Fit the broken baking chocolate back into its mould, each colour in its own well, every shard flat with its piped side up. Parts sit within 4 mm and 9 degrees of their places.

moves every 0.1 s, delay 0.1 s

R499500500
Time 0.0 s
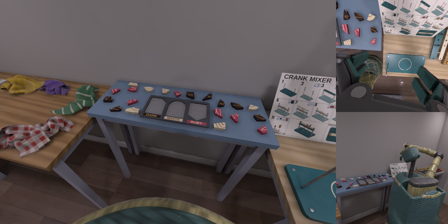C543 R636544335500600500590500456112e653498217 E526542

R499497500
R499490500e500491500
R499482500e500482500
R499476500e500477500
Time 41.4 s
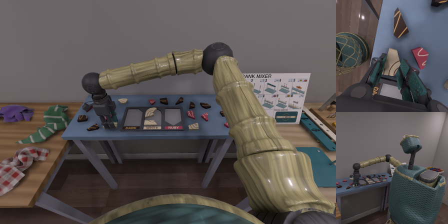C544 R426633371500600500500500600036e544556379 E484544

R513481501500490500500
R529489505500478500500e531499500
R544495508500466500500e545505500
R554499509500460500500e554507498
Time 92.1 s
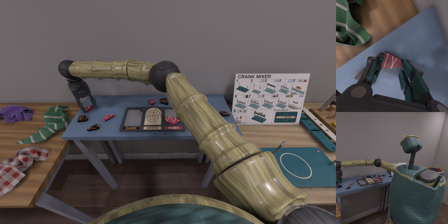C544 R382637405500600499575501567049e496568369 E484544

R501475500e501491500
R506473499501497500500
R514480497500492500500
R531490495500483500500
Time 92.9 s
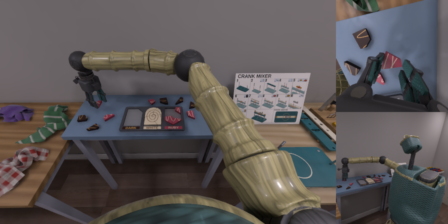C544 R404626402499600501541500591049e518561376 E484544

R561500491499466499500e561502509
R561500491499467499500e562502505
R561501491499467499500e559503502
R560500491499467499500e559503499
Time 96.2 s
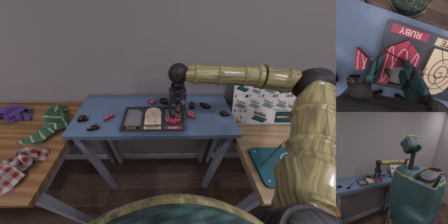C544 R510632387501600500400501500049e626569357 E484544

R500500499
hold
hold
R500500500500500500510
R500500500500500500506
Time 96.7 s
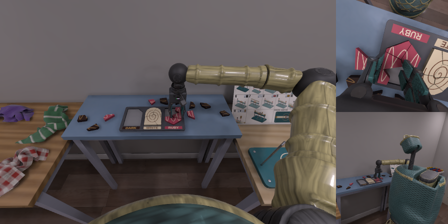C544 R511632387501600500400501500049e626569357 E484544

hold
hold
hold
hold
R499493500
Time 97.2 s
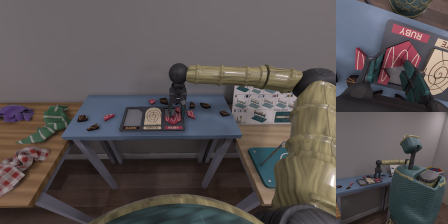C544 R511632387501600500400501500055e626569356 E484544

R500487500500500500492
R505486499500499500500
R512490499500498500500
R528495501500495500500e522504483
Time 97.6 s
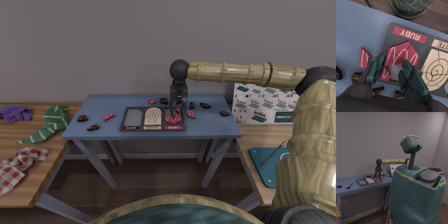C544 R512628387501600500400501499047e627567356 E484544

R541500503500493500500e533508474
R542506502499493501500e533507472
R534509501499494500500e526506477
R519508500500496499500e514504487
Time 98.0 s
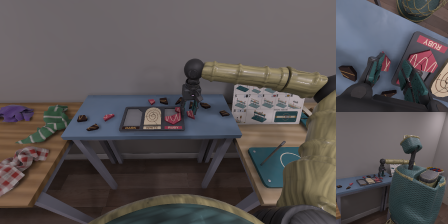C544 R528629388500600499401500489047e638569346 E484544

R507505500e506504495
Re500501500
hold
R499500500
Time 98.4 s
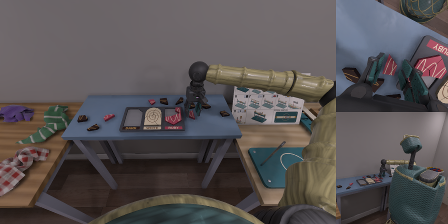C544 R532631388501600499401501487047e643570343 E484544

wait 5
R499499499
hold
hold
R499500500
R499502500
R499507500
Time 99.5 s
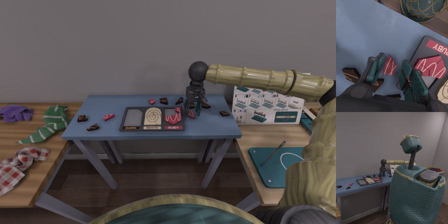C544 R532631388501600500401501487047e642570343 E484544

R500510500500499500500
R500510500
R500508499
R499506499
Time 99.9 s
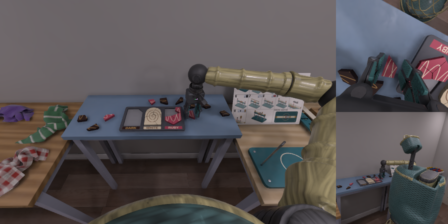C544 R532634388501600499401501486047e642571343 E484544

R499504500
hold
hold
R500499499500500500495
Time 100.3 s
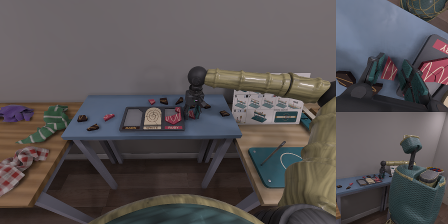C544 R532636388501600499401501486047e642572343 E484544

hold
hold
R499500500
R499500500500500500487
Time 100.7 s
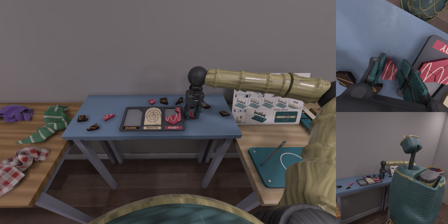C544 R532636388501600499401501486042e642572343 E484544

hold
hold
hold
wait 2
R500487500
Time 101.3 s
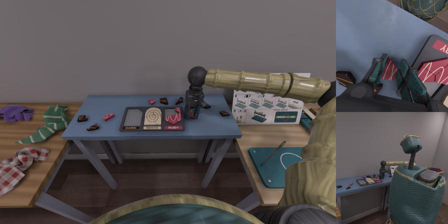C544 R531636388501600499401501486033e642572343 E484544

R500475500500501500500e501496499
R498474499500505500500e500496500
R495482500500511500500
R491490502500524500500
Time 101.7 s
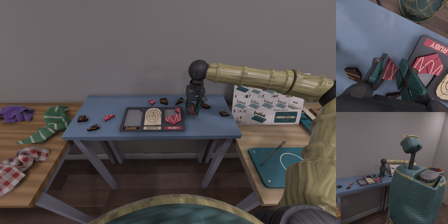C544 R531628388500600500400500492033e642570343 E484544

R486496504500537500500
R483499504500544500500e487497512
R482500504500547500500e487499512
R483500504500549500500e486498512
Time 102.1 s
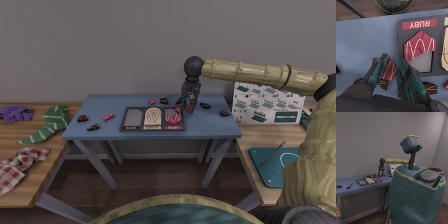C544 R525626390500600499411500546033e638567347 E484544

R483499504500548500500e487496511
R482499504500548500500e487497511
R482500504500549500500e486496511
R483500504500549501500e486496510
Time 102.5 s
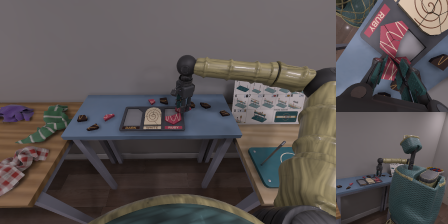C544 R518626392500600499465501594033e632566352 E484544

R483499504500549501500e488497509
R483499504500549500500e484497511
R483500504500548500500e485496510
R482500504500548500500e485496510
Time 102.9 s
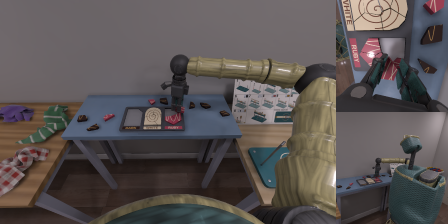C544 R510626394500600500537501593033e626565356 E484544

R483499504500548500500e484496510
R483500504500548500500e486497509
R484501504500547500500e487497508
R485504503500541500500e487499508
